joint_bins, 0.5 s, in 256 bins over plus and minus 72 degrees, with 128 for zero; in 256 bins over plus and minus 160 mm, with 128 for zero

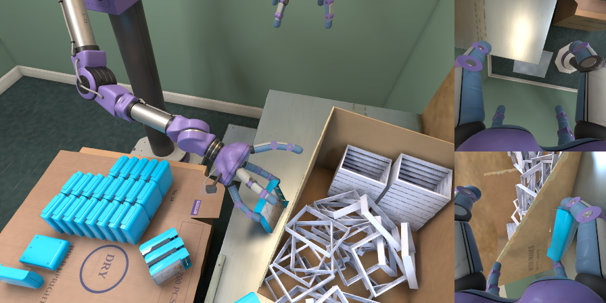R joints 20 30 69 43 -23 -139, 822 -564 924, 94 -12 -31, -13 72 -68, 195, tips 0 -124 170, 95 -3 181, -4 95 181, -124 0 170. L joints 85 -23 26 56 -146 144, 736 -37 1171, 0 0 -100, -46 -89 0, 195, tips 0 110 179, 110 0 179, 0 -110 179, -110 0 179. Camera 871 -1023 1615, -24 60 -77, 93 36 -1

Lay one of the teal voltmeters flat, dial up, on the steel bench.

118 131 138 121 130 139 240 128 128 128 128 128 128 128 128 128 128 128 128 128 128 128 128 128 128 255 128 128 128 128 128 128 128 128 128 128 128 128
